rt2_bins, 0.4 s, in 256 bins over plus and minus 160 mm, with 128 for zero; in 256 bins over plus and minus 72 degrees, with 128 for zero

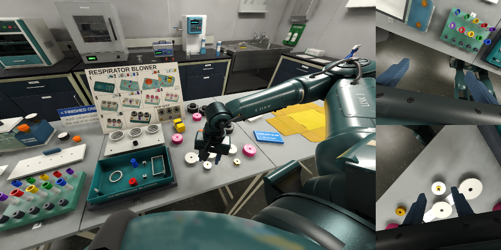R 317 -227 61, 0 0 -100, 63 78 0, 49. L 373 424 265, 0 0 -100, 0 -100 0, 110. Base. Head -26 41. Camera 105 -36 475, 68 -33 -66, -43 -90 0

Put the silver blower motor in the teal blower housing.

0 128 128 99 128 128 128 140 128 128 128 128 128 128 0 128 128 128 128 128
